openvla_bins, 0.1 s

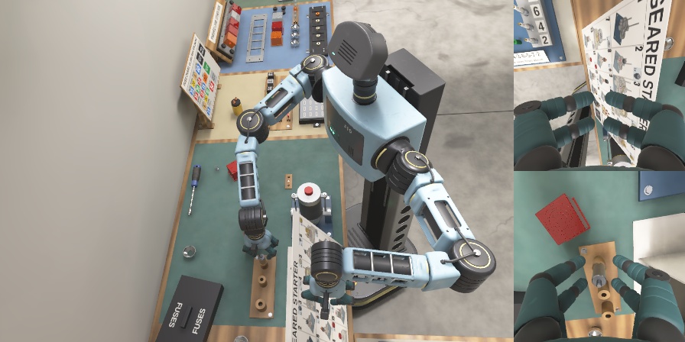R 18 268 1371, 16 58 80, 96 9 -25, 36, tips 18 -26 131, 19 26 131, -19 25 131, -19 -25 131. L 182 319 1039, 16 58 80, -97 -6 23, 11, tips 19 14 109, 19 -14 109, -19 -13 109, -19 13 109. Base. Camera 2124, -16 -58 -80

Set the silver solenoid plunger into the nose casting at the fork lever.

128 129 129 128 128 128 81 128 128 128 128 128 128 128 128 128 128 128 128 128 128 128 128 128 128 27 128 128 128 128 128 128 128 128 128 128 128 128 128 128 128
